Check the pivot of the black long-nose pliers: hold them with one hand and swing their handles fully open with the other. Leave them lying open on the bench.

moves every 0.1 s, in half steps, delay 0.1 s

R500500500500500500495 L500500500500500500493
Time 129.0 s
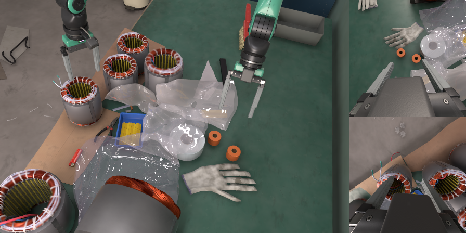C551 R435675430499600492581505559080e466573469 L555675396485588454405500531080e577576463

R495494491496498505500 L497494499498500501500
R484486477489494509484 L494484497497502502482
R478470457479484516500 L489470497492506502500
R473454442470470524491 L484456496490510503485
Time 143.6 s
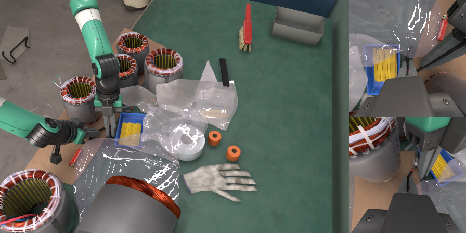C551 R445707395535577554584500446006e391608356 L458708393498597476400496492005e439607449

R493500504500520500500 L497500495498492501500
R495500503500514500500 L499500498498494501500
R497500502500510500500 L498500497
hold
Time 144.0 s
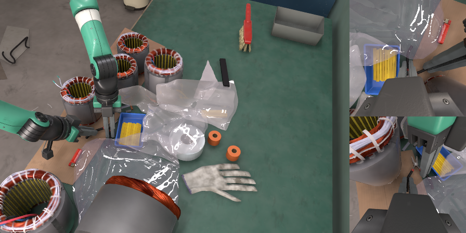C551 R444707396540577550577500437006e388608355 L458708393499597475401496488005e439607449

L499500498501498502500
hold
hold
hold
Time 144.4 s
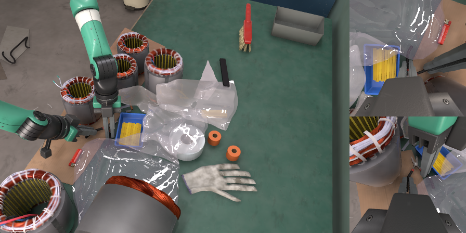C551 R444707396541577549576501435006e388608355 L457708393499597476401496488005e439607448

hold
hold
hold
hold
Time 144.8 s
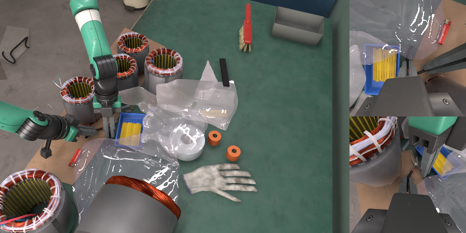C551 R444707396541577549576501436006e388608355 L457708393499597476401496488005e439607448

hold
hold
hold
hold
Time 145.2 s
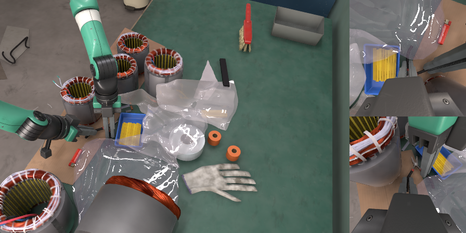C551 R444707396541577549576501435006e388608355 L457708393499597476401496488005e439607448

hold
hold
hold
hold
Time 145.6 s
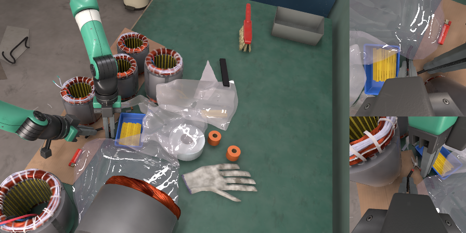C551 R444707396541577549576500435006e388608355 L457708393499597476401496488005e439607448

hold
hold
hold
hold
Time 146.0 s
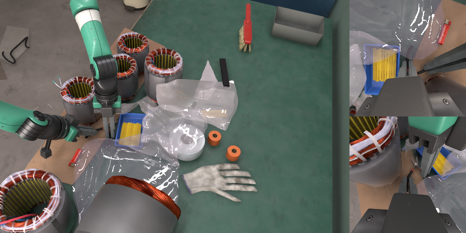C551 R444707396541577549576500435006e388608355 L457708393499597476401496488005e439607448

hold
hold
hold
hold
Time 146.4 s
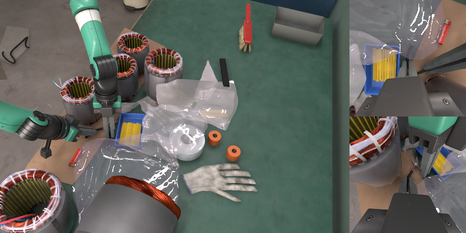C551 R444707396541577549576500435006e388608355 L457708393499597476401496488005e439607448

hold
hold
hold
hold
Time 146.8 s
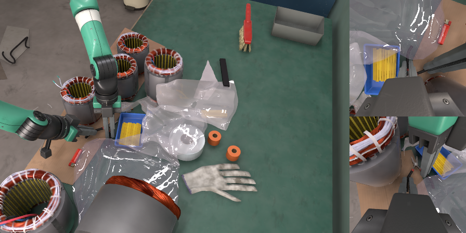C551 R444707396541577549576500435006e388608355 L457708393499597476401496488005e439607448

hold
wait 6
R502502499499500498510 L499500498498500501510
R502502499499500498508 L499500498498500501509
hold
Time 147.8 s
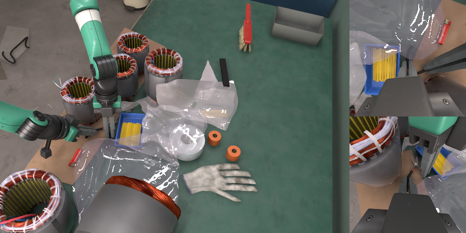C551 R444707396542577549576500436010e388608355 L457708393499597475401496488010e439607448

R500500500 L500500500500498500500
R500498500 L499498503
R499490498 L499490503497500499500
R498478497 L500478500496500500500
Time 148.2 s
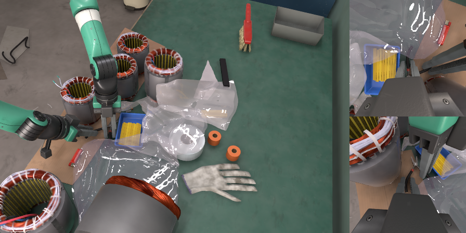C551 R444707396542577549576500436014e387608355 L457708392499597475401496487014e439607449

R497460490502502499500 L503460498490498499500
R497438483502504499522 L509444495484492496507
R498414473503508498500 L520430491477486492500
R502396467503512498540 L530420487473480490540
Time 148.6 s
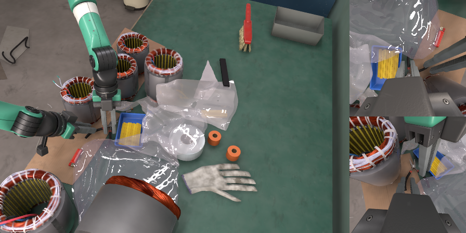C551 R444697393543576549575500434015e376606352 L459699392502594467401497484014e434606457

R505386460504514495540 L538414482470476487500
R505386460504516495540 L541412483467474487540
R504404467504512495536 L541410483467474487537
R503430477502510496500 L539414484467476487500
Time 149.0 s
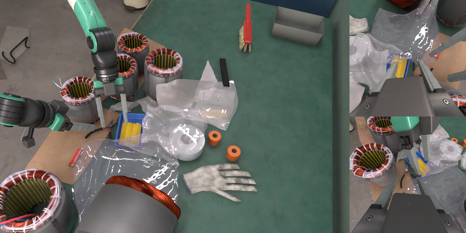C551 R444678387548574547569500428073e362602355 L465684389515586451405499470072e427603465

R503460489 L534428487473480490500
R501482495 L526448489481484490500
L515470494488490495500
hold
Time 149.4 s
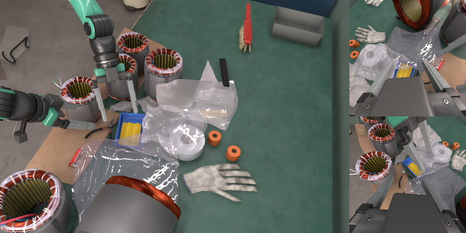C551 R444673385550573546568500426080e359601356 L470674387524579443408500461080e424601468

hold
hold
hold
L500500500
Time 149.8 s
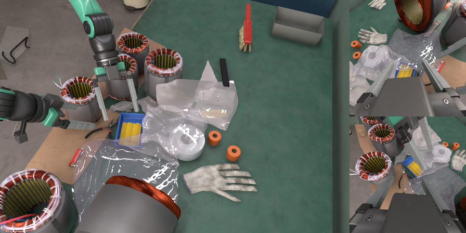C551 R444673385550573546568500426080e359601356 L470673387525578442408500460080e423600469

hold
hold
hold
hold
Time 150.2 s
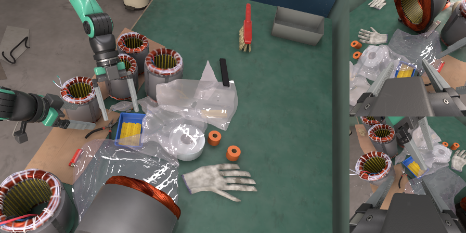C551 R444673385550573546568500426080e359601356 L470673387525578442408500460080e423600469

hold
hold
hold
hold
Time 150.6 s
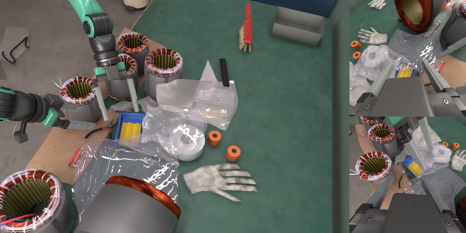C551 R444673385550573546568500426080e359601356 L470673387525578442408500460080e423600469

done
